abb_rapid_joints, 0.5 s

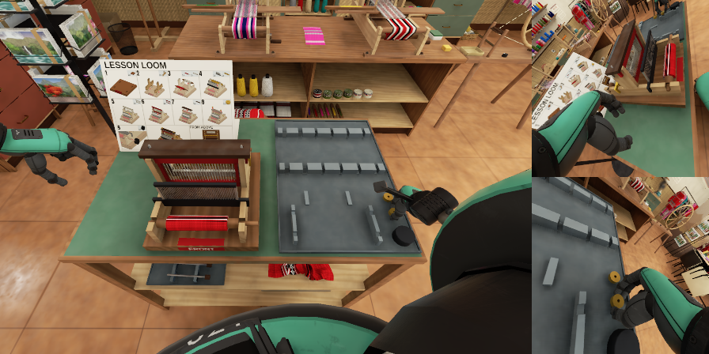R joints -42 38 20 113 8 -55 64, 273 -504 825, 0 0 -100, 63 -77 1, 21, tips 15 28 124, 24 64 125, 6 63 125, -10 40 63, -21 40 56. L joints 50 44 -38 73 87 -79 -59, 543 256 1007, 0 0 -100, -32 95 0, 44, tips 15 -17 124, 24 -76 125, 6 -77 125, -10 -40 66, -21 -39 60. Torso joints 376. Base. Head -20 51. Camera 80 -27 1428, 58 -22 -79, -35 -94 1
T_ROB_R: MoveAbsJ [-42.3,37.6,19.9,112.7,7.8,-55.4,64.5], vmax, fine, tool0;
T_ROB_R: g_MoveTo 20.6;
T_ROB_R: Set_thumb [15.3,28.2,124.0];
T_ROB_R: Set_index [23.7,64.2,125.4];
T_ROB_R: Set_middle [6.3,63.4,125.2];
T_ROB_R: Set_ring [-9.8,40.3,62.6];
T_ROB_R: Set_little [-20.9,39.6,56.4];
T_ROB_L: MoveAbsJ [49.6,43.5,-38.0,72.7,87.5,-79.0,-58.9], vmax, fine, tool0;
T_ROB_L: g_MoveTo 44.5;
T_ROB_L: Set_thumb [15.2,-17.0,124.0];
T_ROB_L: Set_index [23.7,-76.2,125.1];
T_ROB_L: Set_middle [6.0,-76.8,124.8];
T_ROB_L: Set_ring [-10.0,-39.9,65.7];
T_ROB_L: Set_little [-21.5,-39.0,60.0];
Set_torso [376.2];
Set_base [0.0,0.0,0.0];
Set_head [-20.3,50.7];

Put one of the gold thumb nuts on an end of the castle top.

T_ROB_R: MoveAbsJ [-43.5,35.0,26.8,120.5,12.1,-62.0,57.9], vmax, fine, tool0;
T_ROB_R: g_MoveTo 5.6;
T_ROB_R: Set_thumb [16.2,40.9,121.2];
T_ROB_R: Set_index [22.6,56.5,123.4];
T_ROB_R: Set_middle [6.2,57.8,123.1];
T_ROB_R: Set_ring [-9.7,40.8,58.4];
T_ROB_R: Set_little [-20.8,40.1,53.4];
T_ROB_L: g_MoveTo 44.8;
T_ROB_L: Set_thumb [15.3,-16.7,124.0];
T_ROB_L: Set_index [23.7,-76.4,125.1];
T_ROB_L: Set_middle [6.0,-77.0,124.8];
T_ROB_L: Set_little [-21.3,-39.0,60.2];
Set_base [0.0,-0.1,0.0];
Set_head [-20.2,50.7];
